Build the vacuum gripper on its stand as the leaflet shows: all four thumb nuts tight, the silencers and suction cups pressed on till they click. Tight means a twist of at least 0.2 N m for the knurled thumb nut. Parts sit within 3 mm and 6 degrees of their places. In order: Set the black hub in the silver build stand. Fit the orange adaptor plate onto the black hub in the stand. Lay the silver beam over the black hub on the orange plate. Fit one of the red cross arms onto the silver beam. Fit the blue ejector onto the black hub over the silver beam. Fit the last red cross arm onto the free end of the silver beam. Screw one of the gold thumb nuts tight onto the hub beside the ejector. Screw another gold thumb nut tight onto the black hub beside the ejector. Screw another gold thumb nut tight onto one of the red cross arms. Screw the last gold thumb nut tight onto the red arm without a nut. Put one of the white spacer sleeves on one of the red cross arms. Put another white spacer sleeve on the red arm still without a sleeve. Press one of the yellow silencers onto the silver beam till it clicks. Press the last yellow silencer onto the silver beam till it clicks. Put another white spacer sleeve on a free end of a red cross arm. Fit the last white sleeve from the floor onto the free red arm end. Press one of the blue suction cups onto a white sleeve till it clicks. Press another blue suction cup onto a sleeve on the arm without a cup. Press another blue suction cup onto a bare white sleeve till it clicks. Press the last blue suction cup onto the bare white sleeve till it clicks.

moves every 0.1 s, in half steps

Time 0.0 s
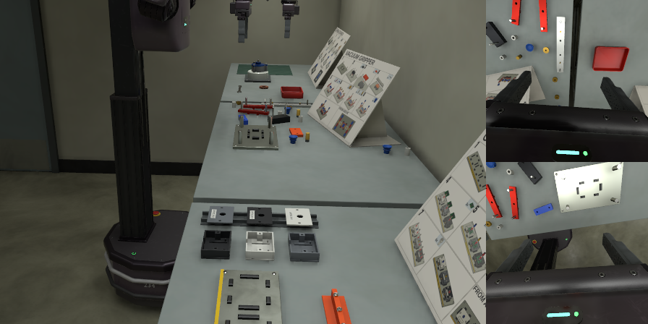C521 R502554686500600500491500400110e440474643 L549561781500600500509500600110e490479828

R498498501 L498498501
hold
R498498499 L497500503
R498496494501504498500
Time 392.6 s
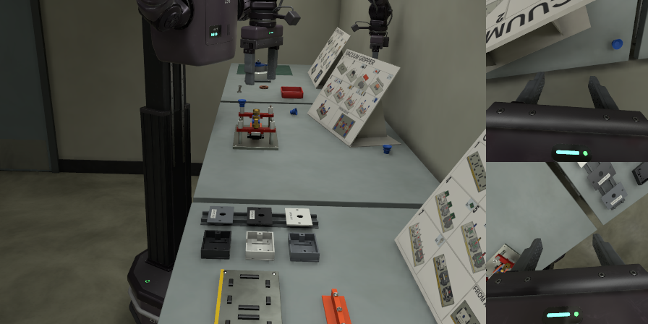C521 R512561547500600500439500421079e440483569 L630586732500600500526500597069e561502759

L496496498500500500500
hold
L496498501
L496496498500498500500
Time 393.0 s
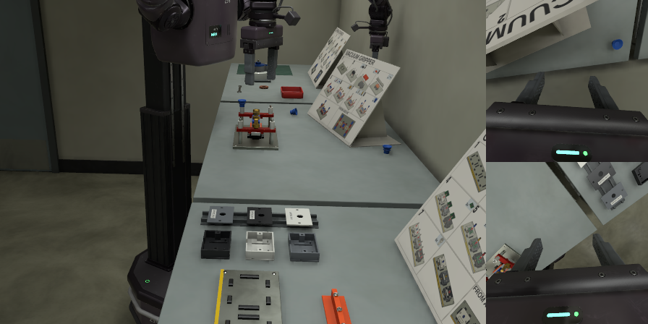C521 R512561547500600500439500421079e440483569 L630585732500600500526500597069e561502759

L496488487500492500500
L496478474500484500500
L495470459500476500500
L495464445500470500500
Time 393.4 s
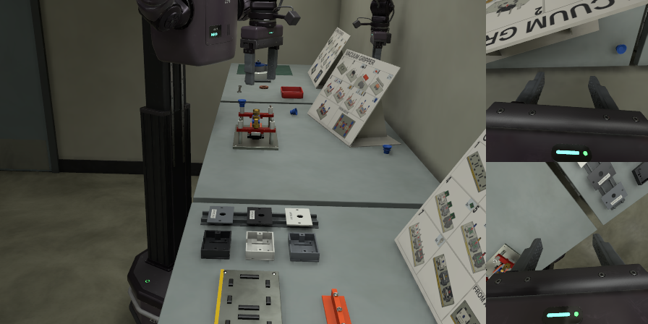C521 R512561547500600500439500421079e440483569 L630581725500600500511500599069e562501756

L493460436500468500500
L491458430500466500500
L488456424500468500500e510476445
L487454423500470500500e506468438
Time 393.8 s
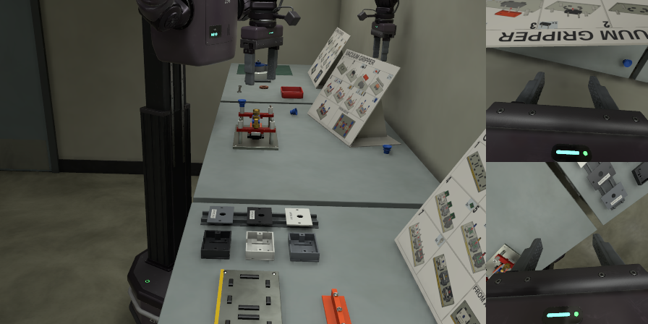C521 R512561547500600500439500421079e440483569 L628571709500600500486500599069e564496747

L482454427500480500500e501468442
L480458437500490500500e500472449
L482468454500500500500e499480460
L484478471499506501500e498488472
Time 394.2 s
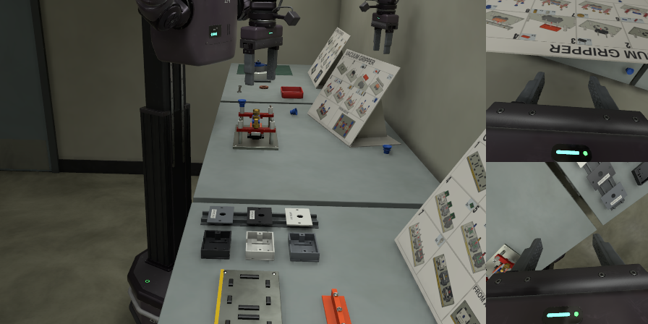C521 R511562547500600500439500421079e439482569 L625563696500600501481499598069e563490738

L491488487e499496482
Le501500489
hold
hold
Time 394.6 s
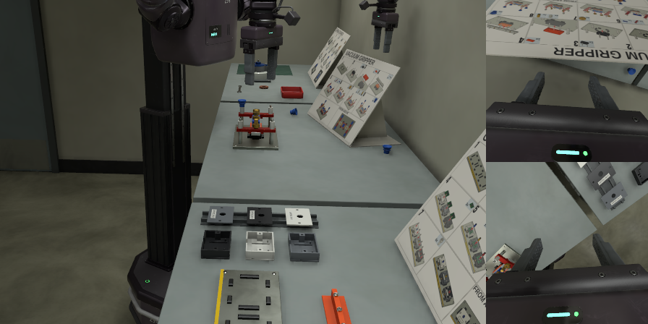C521 R511561547500600500439500421079e439482569 L625563695500600500482500598069e563489737

B500500499
B500499492
B499499479
B498499465
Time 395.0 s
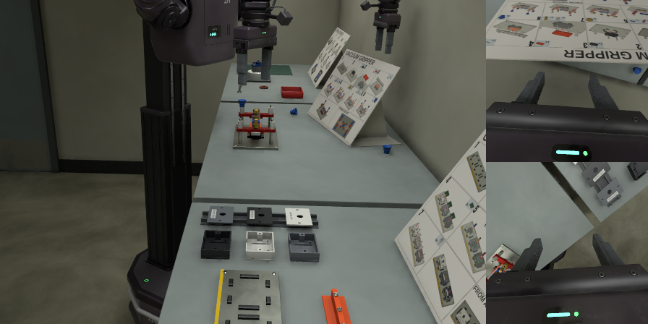C521 R505561545500600500435500424079e436482569 L625563688499600500486500599069e564489734

B497498452
B496497442
B496497434
B496497430
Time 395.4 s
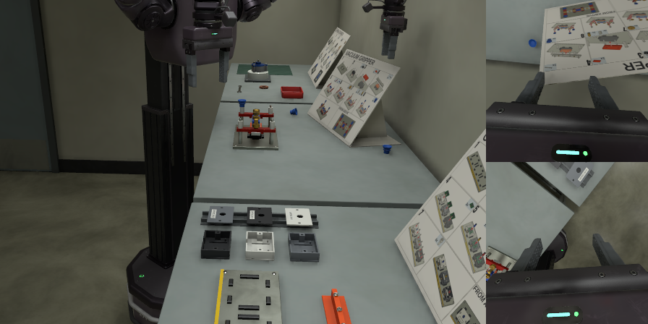C521 R476561538500600500422500437079e414482574 L620563656500600500505500600069e568489714

B496497429
B496497431
L498500503 B496498437
B497498445
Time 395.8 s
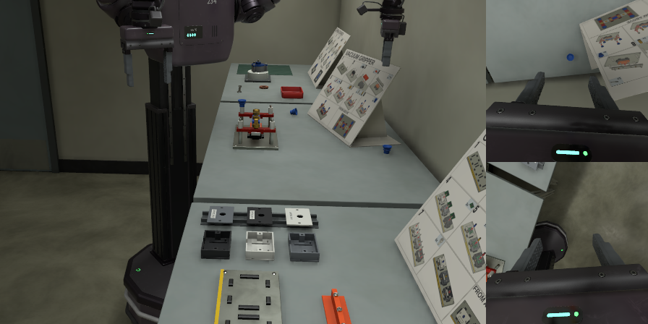C521 R443562536500600500411500454079e389483585 L608563623500600500525500597069e569489689

B497498456
B498499469
B499499484
hold
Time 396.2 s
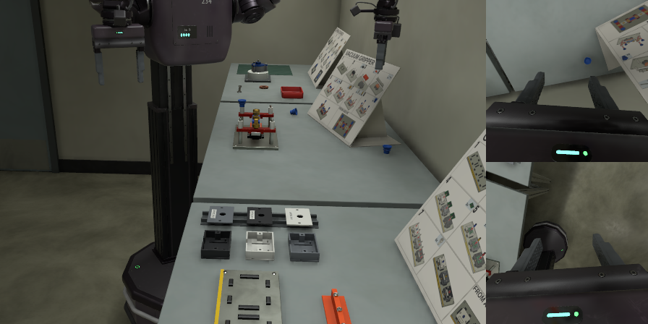C521 R429562537500600500408500462079e378483592 L601562610500600500533500594069e568489677

hold
hold
hold
hold
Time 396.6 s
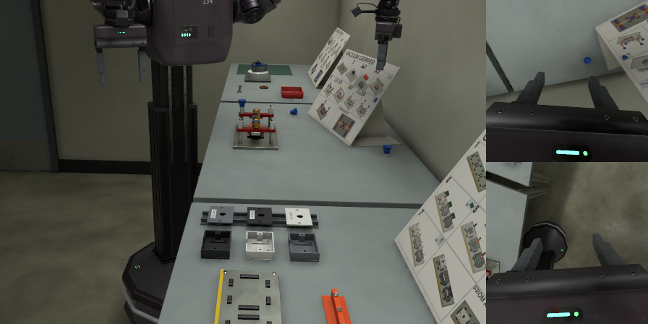C521 R430561537500600500408500461079e378482591 L602563611499600500533500595069e568489678

hold
hold
hold
hold
L509516505500492500500
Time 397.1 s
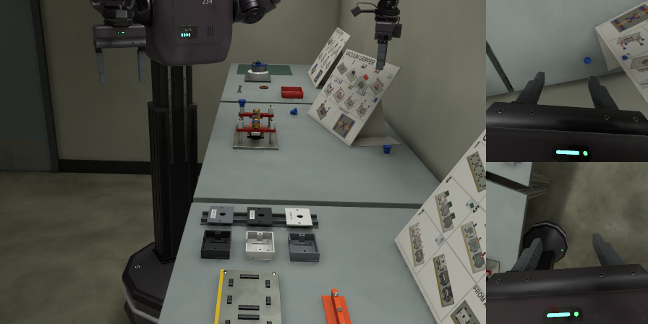C521 R430561537500600500408500461079e378482591 L602563611499600500533500595069e568489678

L518534508500484500500
L532552513500480500500
L541566516500478500500
L546574519500482500500
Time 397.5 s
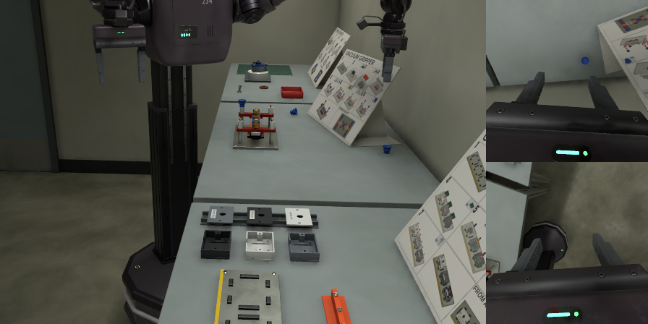C521 R430561537500600500408500461079e378482591 L608574613499600501519500598069e571495677

L548578522498486499500
L546580526
L541580528500496500500e515558492
L532574525501500498500e514560490
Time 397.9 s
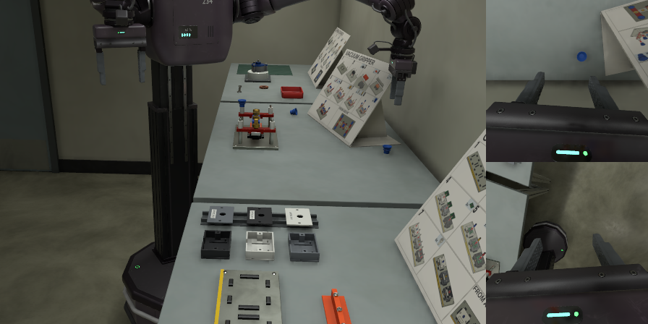C521 R430561537500600500408500461079e378482592 L619592618499600500512500599069e575506677

L522568518e509550492
L510552509e505540491
L503534505
L499516504
